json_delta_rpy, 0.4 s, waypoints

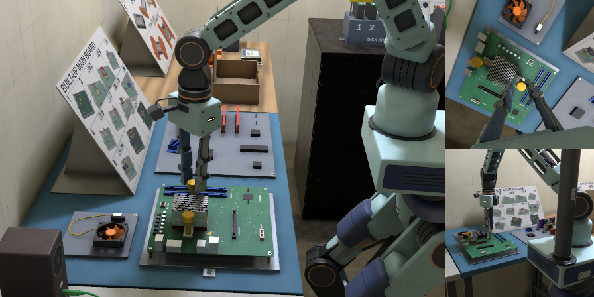R 479 193 96, 0 1 -100, 75 -66 0, 31. Base. Camera 344 1208 727, 7 -88 -48, -100 -9 3

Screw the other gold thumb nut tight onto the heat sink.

{"arm": {"position": {"x": -0.4, "y": 0.3, "z": 1.7}, "rotation": {"roll": -0.2, "pitch": -0.6, "yaw": 50.1}}}
